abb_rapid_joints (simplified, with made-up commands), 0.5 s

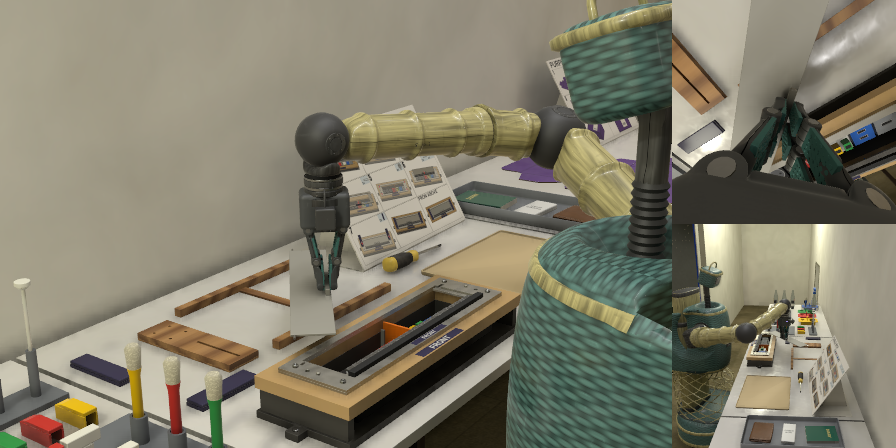R joints 108 24 94 108 109 96 -60, 610 74 128, 0 -1 -100, -56 -83 1, 7. Torso joints 366. Base. Camera -621 964 698, 77 -57 -30, -60 -80 -2
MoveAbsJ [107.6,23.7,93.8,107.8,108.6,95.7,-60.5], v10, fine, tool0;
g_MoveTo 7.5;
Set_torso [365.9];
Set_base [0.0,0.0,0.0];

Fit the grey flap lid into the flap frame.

MoveAbsJ [111.9,27.1,93.2,119.3,113.6,92.0,-30.5], v200, fine, tool0;
g_MoveTo 0.1;
Set_base [0.1,0.1,0.0];
